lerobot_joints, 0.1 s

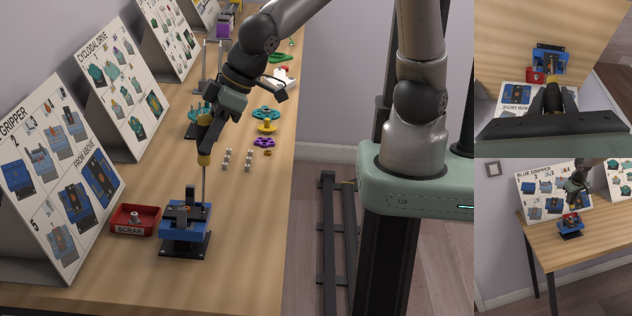R joints 32 14 -22 112 -8 33 30, 337 -433 225, 10 -40 -91, 97 23 0, 33. Torso joints 492. Camera 1626 -270 765, -91 -7 -40, -10 99 4
{"j1.pos": 32.2, "j2.pos": 14.2, "j3.pos": -21.9, "j4.pos": 111.8, "j5.pos": -8.5, "j6.pos": 32.9, "j7.pos": 30.4, "grip.pos": 30, "t1.pos": 492.2}

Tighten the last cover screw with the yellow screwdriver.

{"j1.pos": 33.9, "j2.pos": 13.8, "j3.pos": -20.5, "j4.pos": 111.8, "j5.pos": -6.8, "j6.pos": 32.8, "j7.pos": 25.8, "grip.pos": 21, "t1.pos": 492.1}
